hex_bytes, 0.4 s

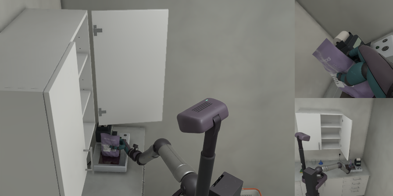R -201 1478 1734, -100 6 3, 2 -17 99, 20, tips 16 28 125, 21 63 125, 4 64 125, -13 59 122, -27 59 110. Camera 2428, 1 54 84, 100 -3 0

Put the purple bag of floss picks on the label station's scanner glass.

8008008008008008006FF7FD6E080980192D80C8008DF8127F99478037F092C811
